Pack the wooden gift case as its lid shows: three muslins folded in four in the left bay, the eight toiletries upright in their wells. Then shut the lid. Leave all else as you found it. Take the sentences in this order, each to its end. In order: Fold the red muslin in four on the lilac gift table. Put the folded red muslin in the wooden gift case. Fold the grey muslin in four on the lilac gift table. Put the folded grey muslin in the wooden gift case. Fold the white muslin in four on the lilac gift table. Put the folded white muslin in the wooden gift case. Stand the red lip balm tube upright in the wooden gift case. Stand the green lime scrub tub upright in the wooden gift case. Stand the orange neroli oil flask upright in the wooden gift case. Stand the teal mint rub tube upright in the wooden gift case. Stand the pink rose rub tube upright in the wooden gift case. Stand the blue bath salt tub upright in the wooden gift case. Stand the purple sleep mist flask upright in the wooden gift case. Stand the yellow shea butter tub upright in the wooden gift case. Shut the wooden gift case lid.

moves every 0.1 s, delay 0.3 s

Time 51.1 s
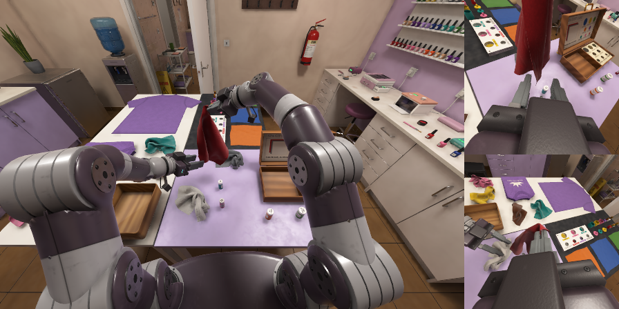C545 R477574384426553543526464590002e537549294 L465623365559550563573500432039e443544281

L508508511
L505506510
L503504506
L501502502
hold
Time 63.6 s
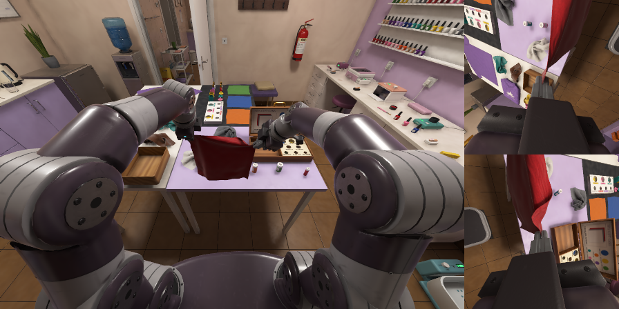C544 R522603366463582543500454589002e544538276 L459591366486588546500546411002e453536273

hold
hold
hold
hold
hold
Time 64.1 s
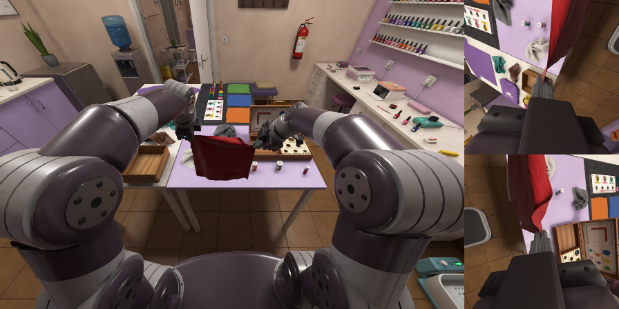C545 R522603365463582543500454589002e544537274 L459591365486588545500546411002e453536271

hold
hold
hold
hold
hold
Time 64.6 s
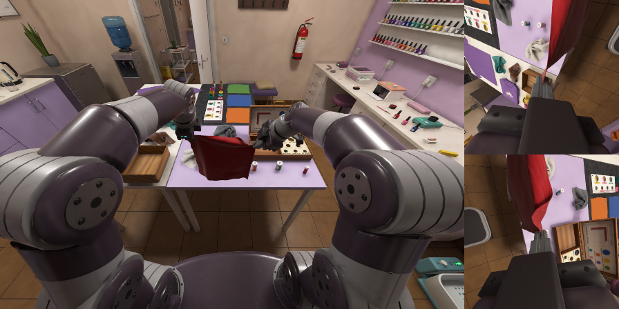C545 R522603365463582543500454589002e544537275 L459591365486588545500546411002e453536272

hold
hold
hold
hold
hold
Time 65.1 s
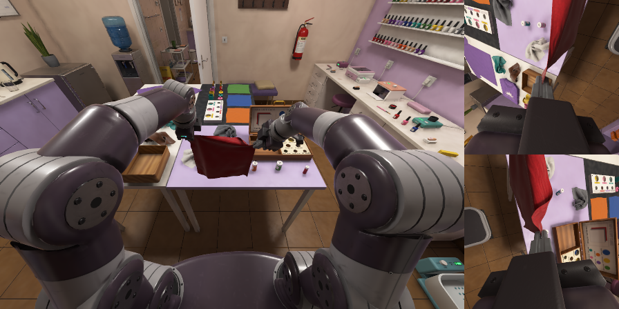C545 R522603365463582543500454589002e544537275 L459591365486588546500546411002e453536272

hold
hold
hold
hold
hold
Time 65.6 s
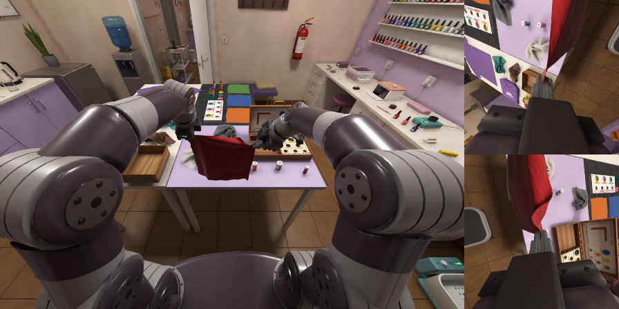C545 R522603365463582543500454589002e544537275 L459591365486588546500546411002e453536272

hold
hold
hold
hold
hold
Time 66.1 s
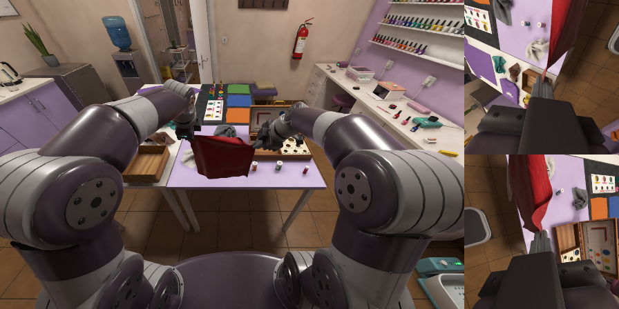C545 R522603365463582543500454589002e544537275 L459591365486588546500546411002e453536272

hold
hold
R500501497 L500502497
R500504494 L500505494
R501509490 L500509490
R501513487 L499512487
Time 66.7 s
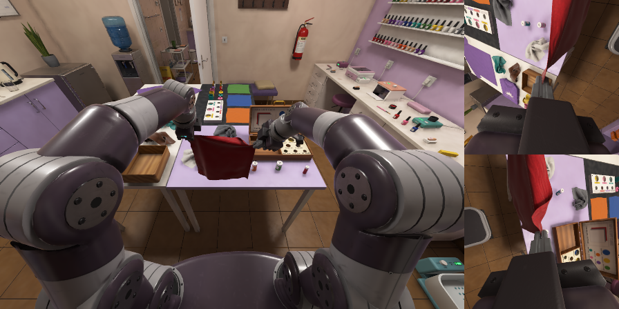C545 R522603365463582543500454589002e544537274 L459591365486588546500546411002e453536271

R501514486499500500500 L499515486499500500500
R501516487 L500516486
R501516488 L500516487
R501516489 L499516489
R500516490499500500500 L499517490499500500500
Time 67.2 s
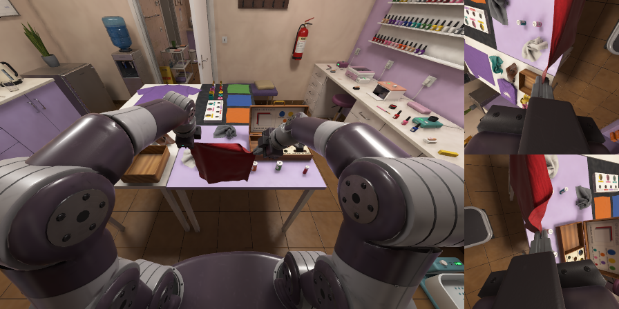C545 R522610360463583542500454589002e544538271 L459598360486588545500545411002e452536267

R500517491 L500517491
R501517493 L500517493499500500500
R501517495 L500517495
R500517497499500500500 L500518496
R500518498 L500518497
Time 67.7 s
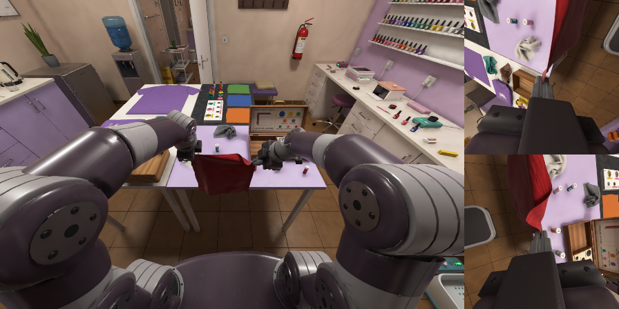C545 R523619355463583541500456590002e544539271 L459608355486589544500545411002e452536265

R501520499 L500520499499500500500
R501522499499500499500 L500522500
R500524500 L500523500
R500524501 L499524501
R500522502500500500500 L499523501
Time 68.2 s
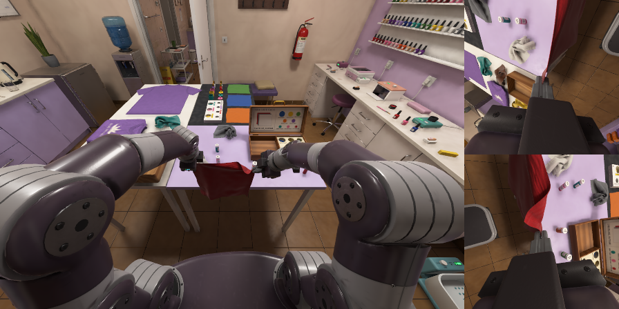C545 R523630354462583540500457590002e545542276 L459619354486589543500543410002e453538269

R500521502 L500521502499500500500
R500517502 L500517502
R500513503500500500500 L500513503
R500507504 L500506504
R500502506499500500500 L500501506
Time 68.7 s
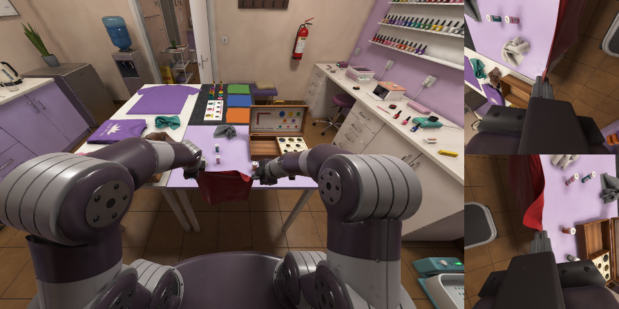C545 R523643355463584539500458591002e545547283 L459631355486590542500542409002e455540276

R500499510 L499500510499500500500
R500499514 L499500514
R500500518499500500500 L500499518
R500500521 L501499521499500500500
R500499522 L500499522
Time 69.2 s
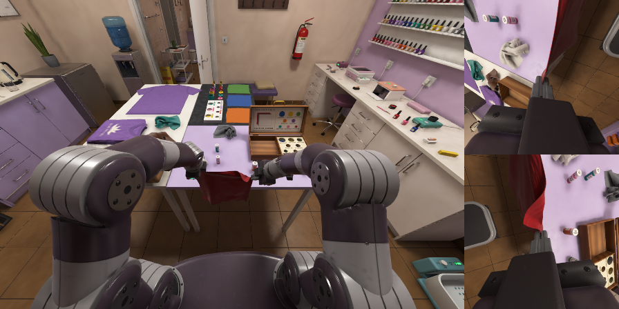C545 R523646360463585538500459591002e545549289 L459634359486590541501541409002e455542282

R500499523500500500500 L500499523
R500499522 L500499522500501500500
R500499520499500500500 L500499521
R500500519 L500499519500500500500
R500501519 L500500518
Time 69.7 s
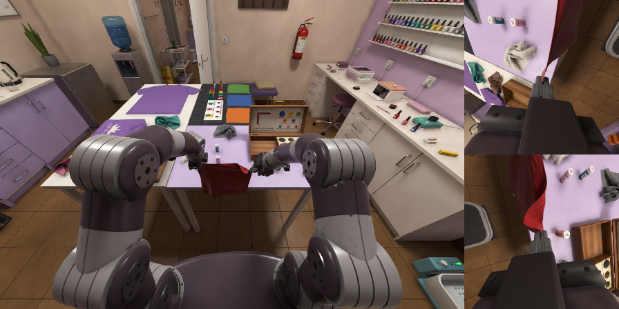C545 R523646372462585536499461592002e545552299 L459635371486591539501540408002e457546292

R500502518 L500502518500500500500
R500503517 L499503518
R500505517500500500500 L499504517500500500500
R500506517 L500505517
R501506517 L500505517500500500500
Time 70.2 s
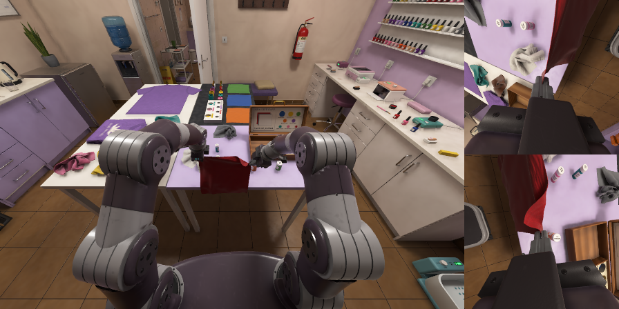C545 R523647382462586535499462592002e545556308 L459635382486591538500539408002e457550301

R501506515500501500500 L500505515
R500505511 L500504511
R499502506 L500502507500500500500
R500500502
hold
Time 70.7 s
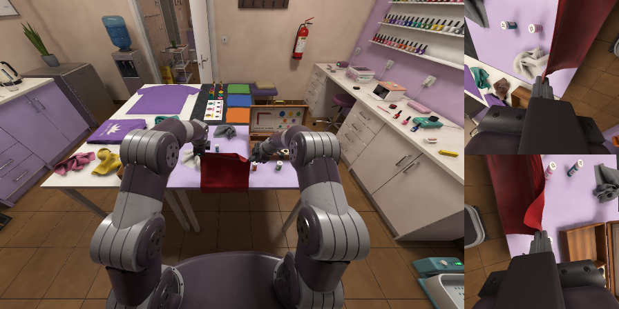C545 R523651392462586535500463593002e545562315 L459639392486592537500538407002e458556308

hold
hold
hold
hold
L499500499
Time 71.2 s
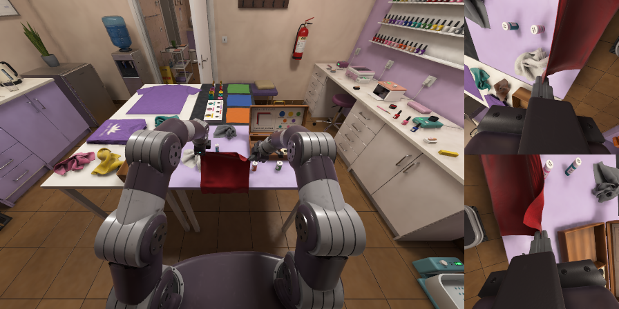C545 R523651393462586535500462593002e545563316 L459639393486592537500538407002e458557309

hold
L499499499
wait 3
R500500503 L500500504
R501501508 L501500510
R501502514 L501502516
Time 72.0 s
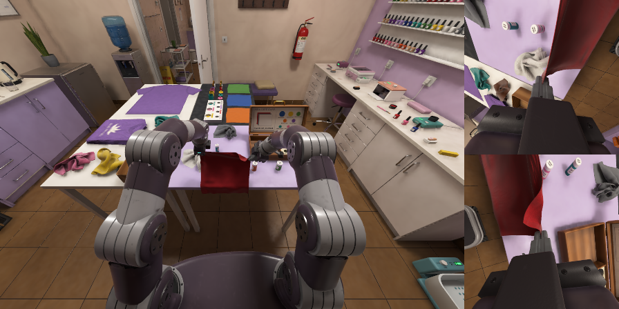C545 R523651393462586535500462593002e545563316 L459639393486592537500538407002e458557309

R502503517501500500500 L502504520501500500500
R502504517 L502504521502500500500
R502505515502500500500 L502504518502501500500
R502505511 L502504513502501500500
R501505508 L502506509
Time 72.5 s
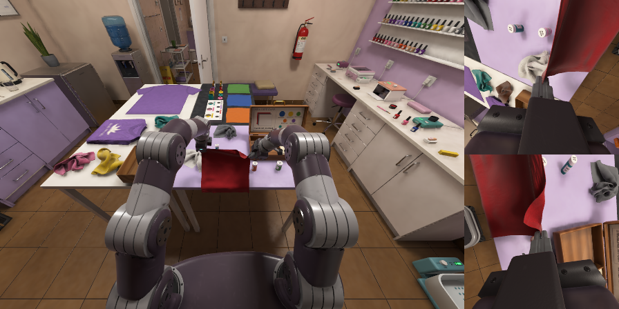C545 R523653401462586535500462593002e545568322 L459641402486592537501538407002e459564316

R501505505502500500500 L501506506502500500500
R500506503 L500506503
R500506499 L500507498
R500507495 L500508493
R500508491 L500509489
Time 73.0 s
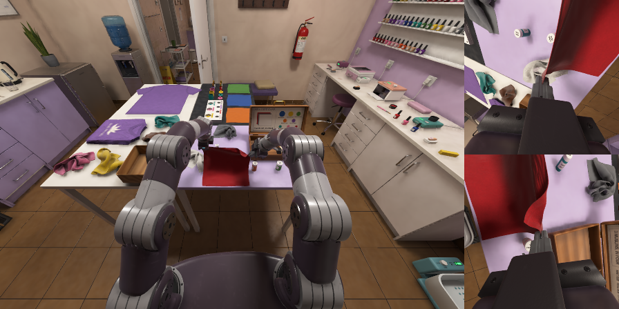C545 R524657406462585537500460592002e546572325 L460645408486591540500540409002e459568320

R500507489 L500508486
R500505490 L500506487
R500503492 L499503490
R499502495 L499502494
hold
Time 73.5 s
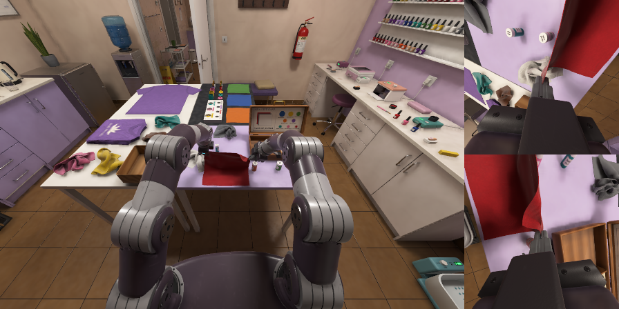C545 R524661402462585537500459591002e546573324 L460650402486590540500541409002e460567318

hold
hold
hold
hold
hold
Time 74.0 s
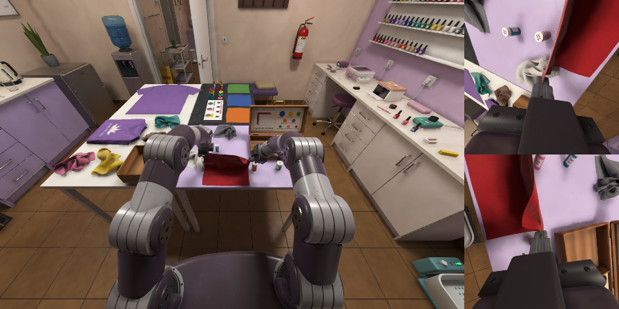C545 R524662401462585537500460591002e546573323 L460650402486591540500540409002e460566317

hold
R500501498 L500501497
R499503496 L500503495
R499505494501500499500 L499506492501500500500
R499508492 L499509489
R498509491 L499511487
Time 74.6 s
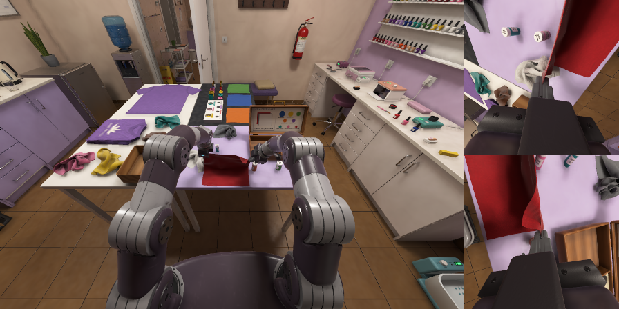C545 R524663400462585537500460591002e546573323 L460651401486590540500541409002e460566317

R498509491501500500500 L500511487501500500500
R499509491 L500511488
R500508491501500500500 L499512487
R500507492 L499512487501500500500
R499507491501500500500 L500512488
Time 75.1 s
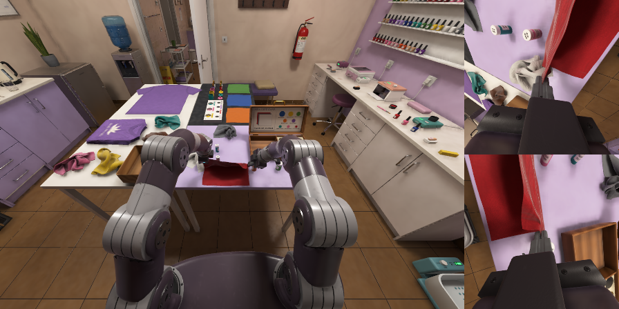C545 R523669396463584539499458591002e545574322 L460658394486590542500542409002e460565315

R499507491 L500512488501500500500
R500506492501500500500 L500512488
R500505492501500500500 L500513488501500500500
R500505492502500500500 L500513489
R500505492 L500513489501500500500
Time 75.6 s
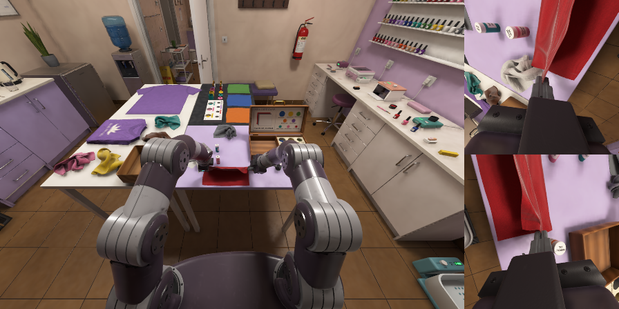C545 R523672392463584540499457590002e545576320 L460665389486589543500544410002e460566313

R500505492501500500500 L499512489502500500500
R500505492 L499513489
R500505492501500500500 L500513489
R499505492 L500513490501500500500
R499504493501500500500 L500512491
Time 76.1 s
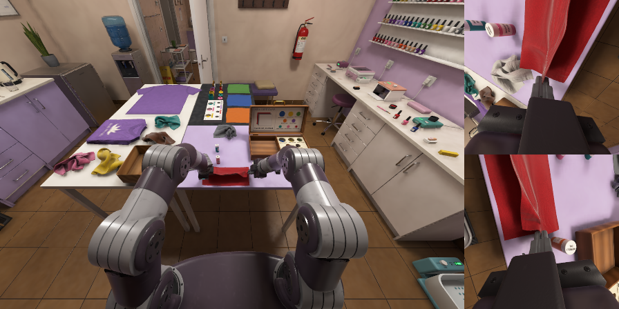C545 R523676389463583542500454589002e545577317 L460672383486588545500546411002e460570311

R500503494e500506493 L500508493501501500500
R500502496 L499505495
L499502496
R499498499
hold
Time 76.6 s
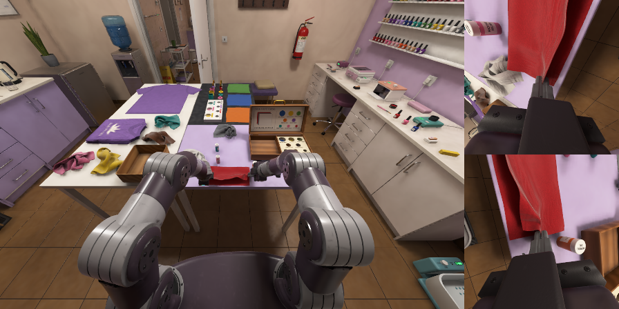C545 R523676386463582543500453588002e545578314 L460676380486587547500547412002e460573308

hold
hold
R500499499501500500510 L500500499500500500510
R500499499501500500505 L500500499500500500505
hold
R500499499500500500508 L499499499501500500505
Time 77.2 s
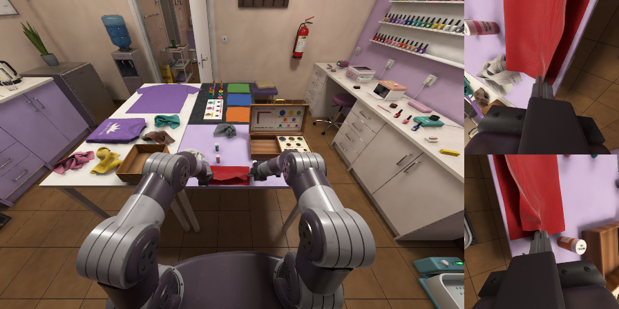C545 R523676386463582543500453588011e545578314 L460676379486587546500547412012e460573308

hold
L500499499
R500499499500500500509 L500499499500500500510
hold
R500499499500500500506 L500499499500500500506
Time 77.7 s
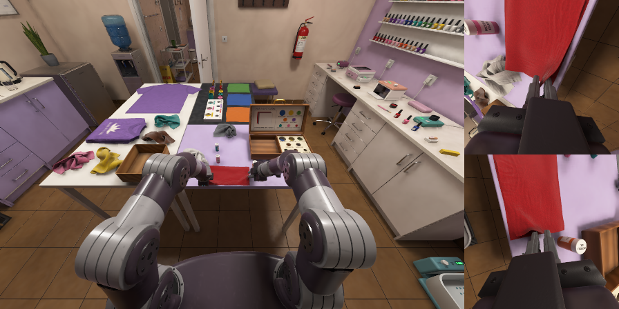C545 R523676386463582544500453588013e545578314 L460676379486587547500547412012e460573308

R502497498 L500497496
R505495496500500500505 L499495493500500500504
R510491493e505496492 L498492488
R513488491e506494487 L497489484
R512486490e505491488 L497486484
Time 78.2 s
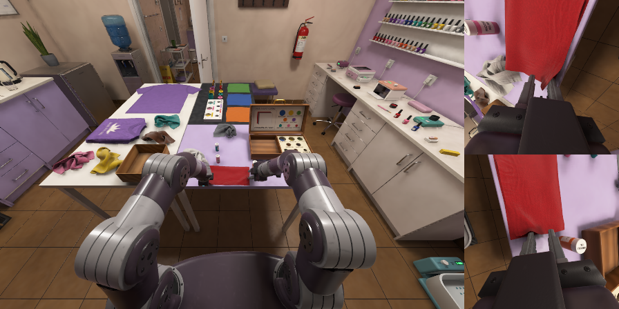C545 R524675385463582543500453588033e546577313 L460676378486587547500547412032e460572306

R510484490500500500503e504489489 L496485487500500500503
R508483491 L495483490
R507481491 L494481491
R506477490 L494478490
R506475489 L494475491
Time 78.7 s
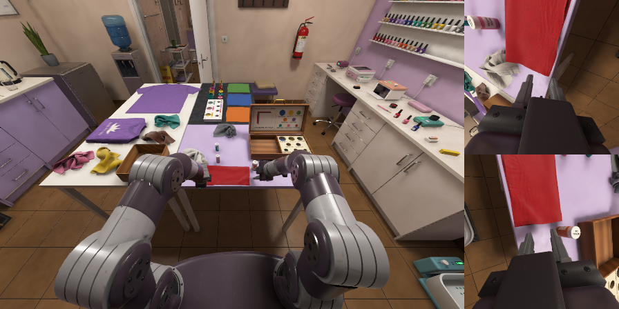C545 R531668380463582544500453588036e549572306 L458668371486587547500548412035e458565299

R505474490 L493474493
R504474491 L492475494499499500503
R502479493 L494480496
R501486495 L496486497
R500493497 L498493499
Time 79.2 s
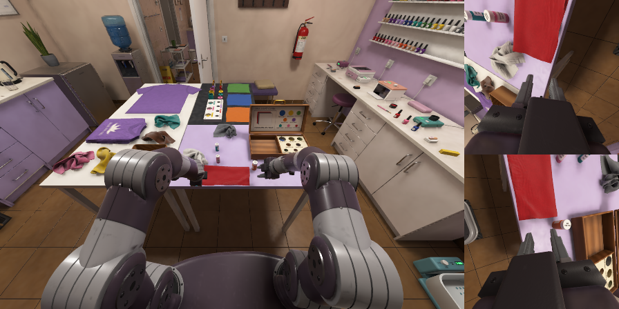C545 R534655375463582544500453588036e549562298 L455655367486587547500547412038e456554293

R500498498
L500499499
hold
B501500500
B508500500
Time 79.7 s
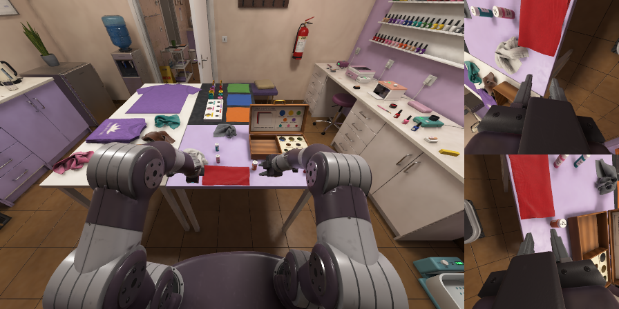C545 R534651374463582543500453588036e549560296 L454652367486588546500547412038e455551292

B521500500
B535500500
B547500500
B554500500
B557500500
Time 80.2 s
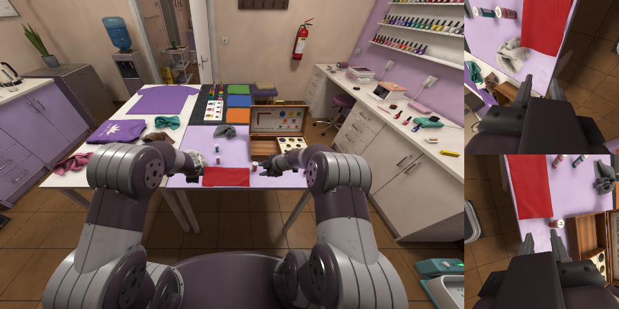C544 R534650375462582544500453588036e549560301 L454651368486587547500548412038e455551297

B555500500
B550500500
B540500500
B527500500
B512500500
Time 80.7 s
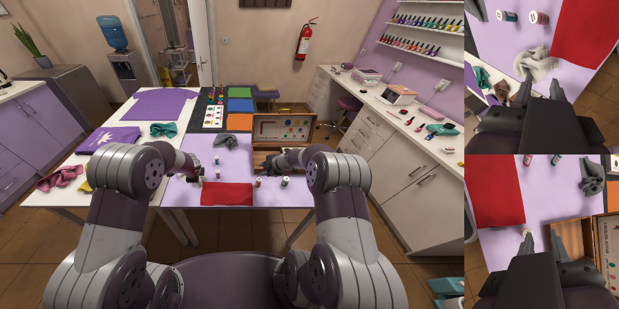C545 R534652374463582543500453588036e549560298 L454652366486588546500547412038e455551294

hold
hold
hold
hold
hold
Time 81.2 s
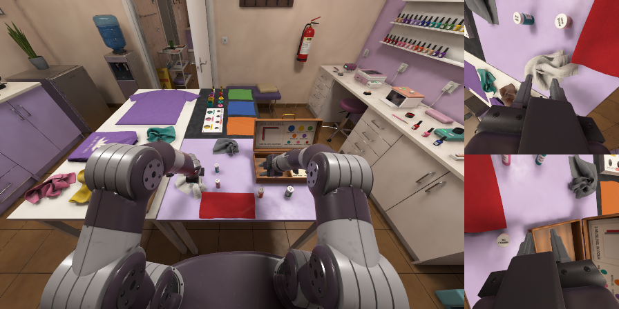C545 R534651373462582543500453588036e549560295 L454651366486587546500547412038e455551291

hold
hold
hold
hold
R502499498499502500500 L500500498500498499500
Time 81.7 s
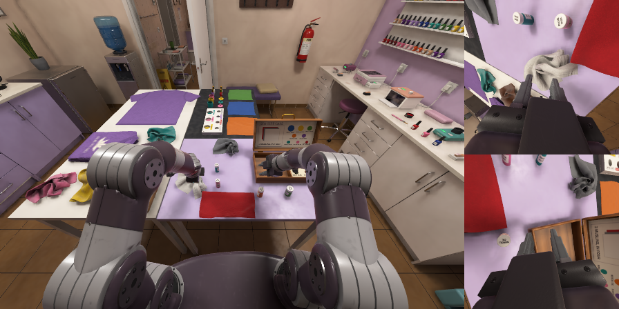C545 R534651374462582543500453588036e549560296 L454651367486587546500547412038e455551292

R504498496498505500503 L501499496499496498500
R508496493496508499500 L501499492498493496500
R510496490495511499500 L502500490497490495500
R512496490494513499500 L502500490497488494500
R513496489493514499500 L502501489497487493500
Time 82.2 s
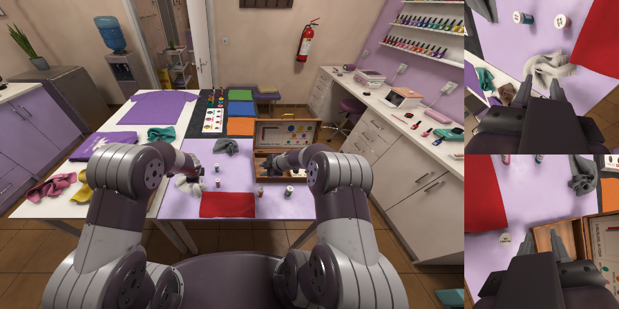C545 R536651372466584543506456590039e549558295 L454651365486589544507545411038e455550292

R513496489493515499500 L502501489497487493500
R512496489493514499500 L503501489497488494500
R512497489493514499500 L503501490497488494500
R512497489493514499500 L503502490496488493500
R512497489493514499500 L502502490496488493500
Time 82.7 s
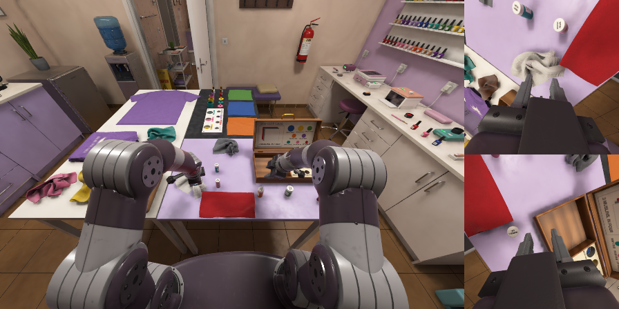C545 R543649368477589540527466590039e549552293 L455652360488592537531539413038e456549291

R512498489493514499500 L503501490497488494500
R512498489493514499500 L503501490497488494500
R512497488493514499500 L503501491497487493500
R512498488493514499500 L503502492497487493500
R511499489493515499500 L503502492497488494500
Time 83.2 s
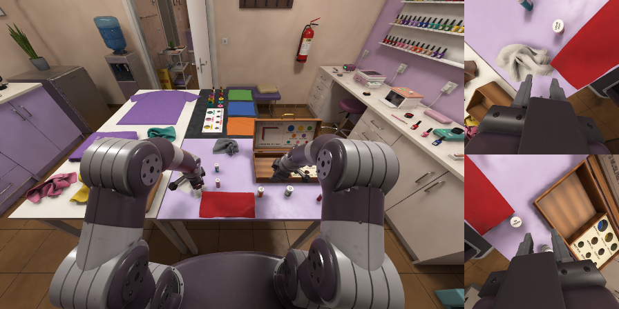C545 R550648362490594532552478582039e549548292 L457653355492596528557527422038e455548291

R511499489493515499500 L503502491496488494500
R511499489494514499500 L503503491496487495500
R511499489494514500500 L502504492497487496500
R511499489495515501500 L502505492497487498500
R511499489496516501500 L502506492496486498500
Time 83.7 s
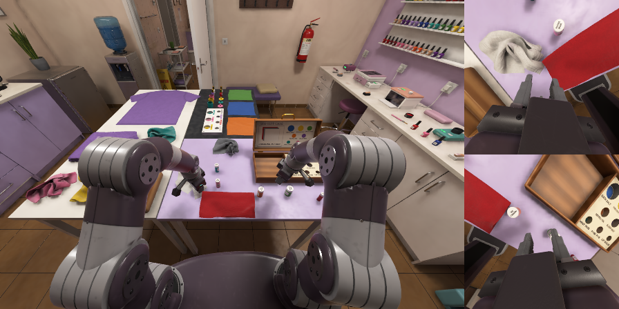C545 R556647356498598522571486569039e549546292 L459655351497598521575516436038e455548292

R510499489496515501503 L502507493496486498500
R510499490496515501500 L502509493496486498500
R510500490496515501500 L502510492496486499500
R510500489496515501500 L502511493496486499500
R510499489496515501500 L503512493496486498500
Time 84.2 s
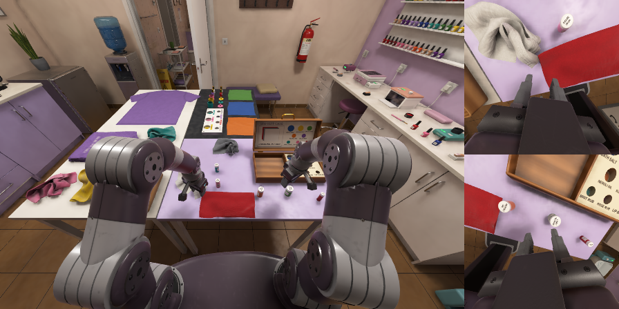C545 R562647351501599513588493547042e551546292 L460659347497599513590508457038e456550295

R510499489496515502500 L503513493497486498500
R510499490496515502500 L502513494497487498500
R509499490496515501500 L502513494496487498500
R508499491496513500500 L502512495497487498500
R506499493497510501500 L501509495498491499500
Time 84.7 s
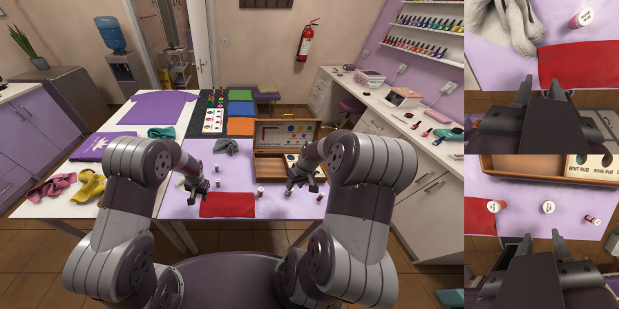C545 R568647345500600505599499517042e553546292 L462666344498600504599502485038e457554300

R504499495499506501500 L501505497499494499500
R501499497499503500500 L501502498
hold
L499500499
hold
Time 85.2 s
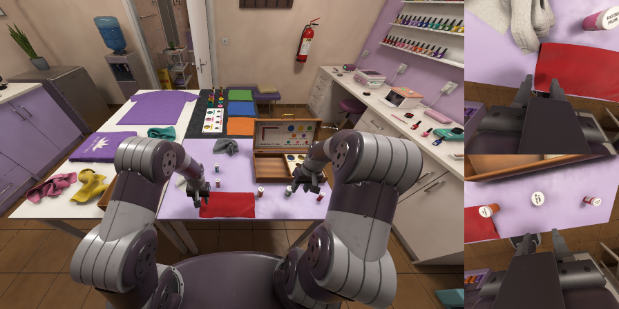C545 R571647342500600500600500500042e554546292 L463671342500600500600500500038e457556303

hold
hold
L499503499500500500503
L499508500499500500506
L498514501
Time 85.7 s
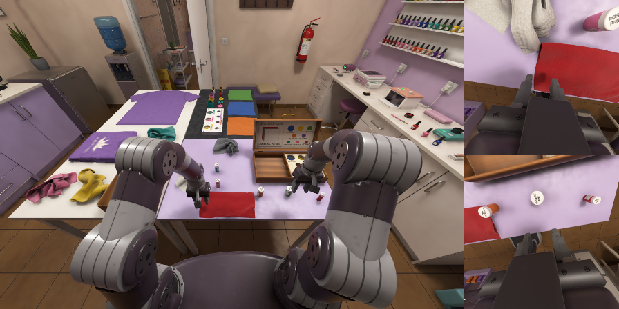C545 R571647342500600500600500500042e554546292 L463671342500600500600500500038e457556303

L497517501
L498515501
L498510500
L499504499
hold
